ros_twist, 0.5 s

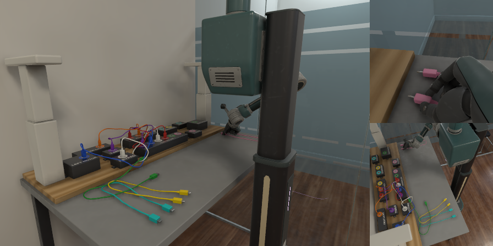R 342 -506 14, 63 -9 -77, -12 -99 2, 0, tips 16 35 125, 16 58 126, 7 43 72, -10 40 63, -21 39 57. Base. Camera -286 701 402, 60 -77 -23, -79 -61 -1

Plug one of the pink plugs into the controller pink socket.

twist: {linear: {x: 0.015, y: 0.036, z: 0.098}, angular: {x: -0.01, y: 0.07, z: 0.12}}
gripper: {position: 0.000}
thumb: {thumb_x: -0.002, thumb_y: -0.014, thumb_z: 0.007}
index: {index_x: -0.001, index_y: 0.012, index_z: 0.008}
middle: {middle_x: 0.000, middle_y: 0.001, middle_z: -0.011}
ring: {ring_x: 0.000, ring_y: 0.000, ring_z: -0.008}
little: {little_x: 0.000, little_y: 0.002, little_z: -0.007}
cmd_vel: {linear: {x: 0.000, y: 0.000}, angular: {z: 0.000}}
